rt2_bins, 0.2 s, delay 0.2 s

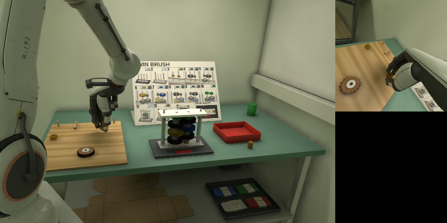R 465 355 67, 1 1 -100, 11 99 1, 18, tips 22 47 176, 34 86 177, 8 88 177, -14 58 83, -30 58 75. Base. Camera 8 -399 459, 69 63 -36, 69 -72 5

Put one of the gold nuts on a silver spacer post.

0 143 104 149 128 128 133 248 128 129 128 128 127 128 128 127 128 128 129 128 128 128 128 128 128 128
